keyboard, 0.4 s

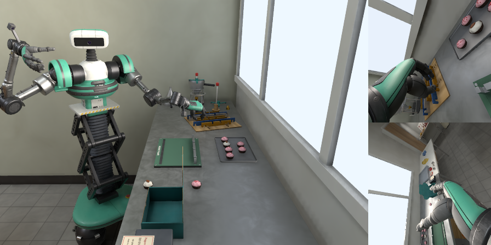R -596 134 1211, 100 4 -8, -9 40 -91, 96, tips 15 -12 123, 21 106 124, 4 106 125, -13 107 122, -28 104 102. L 84 537 1543, 15 84 52, -96 25 -12, 18, tips 15 -30 124, 24 -64 125, 6 -63 125, -10 -40 66, -22 -39 59. Base. Camera 660, 0 35 94, 100 0 0

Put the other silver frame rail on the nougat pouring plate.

L> d2 f1 w8 e3 j1
